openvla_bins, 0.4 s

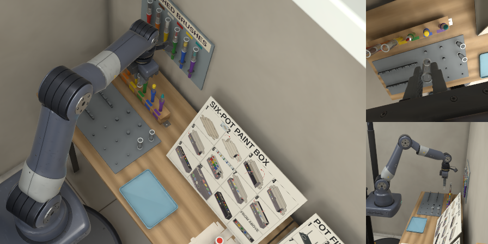R -136 -140 1490, -12 44 89, 64 72 -27, 17. Base. Camera 1509, 11 -44 -89

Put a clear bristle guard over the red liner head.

141 92 147 128 128 128 33 128 128 128
